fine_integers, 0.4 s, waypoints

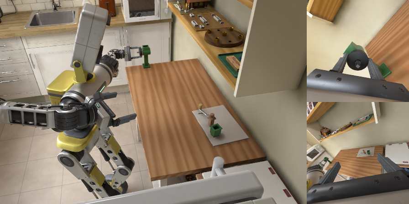R 323 -225 1292, 50 81 -30, 80 -56 -20, 110. L 23 799 951, 89 46 0, 20 -38 -90, 57. Base. Camera 631 -864 1854, -23 75 -62, 96 28 -2
32266,-22521,129190,-19239,-8202,-12567,11000,2278,79950,95064,-16122,5391,-11853,5745,0,0,0

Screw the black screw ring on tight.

32266,-22498,129201,-19244,-8204,-12566,11000,2278,79946,95064,-16125,5389,-11852,6945,0,-1,3
